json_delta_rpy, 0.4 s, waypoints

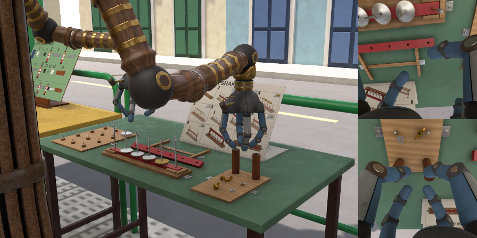R 537 -422 113, 0 0 -100, 71 70 0, 39, tips 0 -30 179, 29 0 179, 0 29 179, -29 0 179. L 504 54 147, 0 -1 -100, -63 78 0, 55, tips 0 38 168, 146 0 157, 0 -37 168, -145 0 158. Base. Camera -557 -1135 520, 72 65 -24, 67 -74 -2

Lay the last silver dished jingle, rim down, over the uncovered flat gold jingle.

{"right": {"position": {"x": 0.1, "y": 0.2, "z": 0.3}, "thumb": {"thumb_x": 0.0, "thumb_y": 0.2, "thumb_z": -0.1}, "index": {"index_x": 0.3, "index_y": 0.0, "index_z": -0.1}, "middle": {"middle_x": 0.0, "middle_y": 0.3, "middle_z": -0.1}, "ring": {"ring_x": -0.3, "ring_y": 0.0, "ring_z": -0.1}}, "left": {"position": {"x": 67.0, "y": 121.2, "z": -50.3}, "rotation": {"roll": 0.4, "pitch": -0.5, "yaw": 3.5}, "thumb": {"thumb_x": 0.0, "thumb_y": 0.2, "thumb_z": -0.6}, "index": {"index_x": 0.1, "index_y": 0.0, "index_z": 0.3}, "middle": {"middle_x": 0.1, "middle_y": -0.3, "middle_z": 0.1}, "ring": {"ring_x": -0.3, "ring_y": 0.0, "ring_z": -0.3}}, "base": {"forward": 0.0, "left": -0.1, "turn_left": 0.0}}
